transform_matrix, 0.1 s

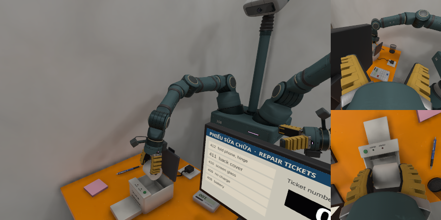R 773 -57 899, 23 -3 -97, -11 -99 1, 54. L 507 298 1083, 34 -93 -15, -94 -34 -3, 87. Camera 1150 456 1356, -63 -70 -32, -75 66 1
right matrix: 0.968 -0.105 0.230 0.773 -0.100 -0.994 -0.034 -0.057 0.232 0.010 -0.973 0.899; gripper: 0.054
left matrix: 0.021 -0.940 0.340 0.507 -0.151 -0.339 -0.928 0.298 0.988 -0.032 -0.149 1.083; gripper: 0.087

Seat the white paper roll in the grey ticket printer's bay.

right matrix: 0.975 -0.061 0.214 0.772 -0.058 -0.998 -0.018 -0.045 0.215 0.005 -0.977 0.897; gripper: 0.044
left matrix: 0.021 -0.940 0.340 0.507 -0.151 -0.340 -0.928 0.298 0.988 -0.032 -0.149 1.083
